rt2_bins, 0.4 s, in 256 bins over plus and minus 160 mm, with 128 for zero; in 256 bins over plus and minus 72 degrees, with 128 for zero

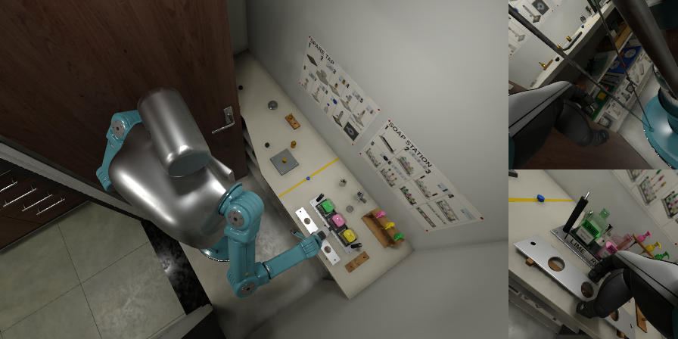R 206 -501 886, 2 0 -100, 94 -35 2, 54, tips 15 12 124, 24 81 125, 7 82 125. L 144 173 795, 3 -3 -100, -76 65 -4, 45, tips 15 -17 124, 24 -76 125, 7 -77 125. Base. Camera -69 -372 2169, 26 22 -94, 60 -80 -2

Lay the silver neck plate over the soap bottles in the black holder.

0 128 128 125 128 128 128 117 128 131 128 128 126 128 128 126 128 128 128 128 128 128 128 135 128 128 128 128 128 128 128 128 128 128 128 128
